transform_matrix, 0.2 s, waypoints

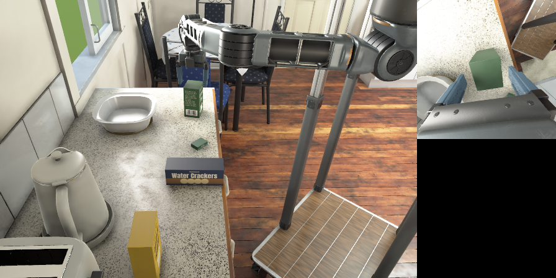R 434 -626 147, 0 0 -100, -52 86 0, 94. Camera 1232 198 694, -60 -55 -59, -68 73 1
matrix: -0.855 -0.518 -0.004 0.434 -0.518 0.855 -0.001 -0.626 0.004 0.001 -1.000 0.147; gripper: 0.094

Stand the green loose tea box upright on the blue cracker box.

matrix: -0.850 -0.527 -0.003 0.434 -0.527 0.850 -0.003 -0.626 0.004 -0.001 -1.000 0.136
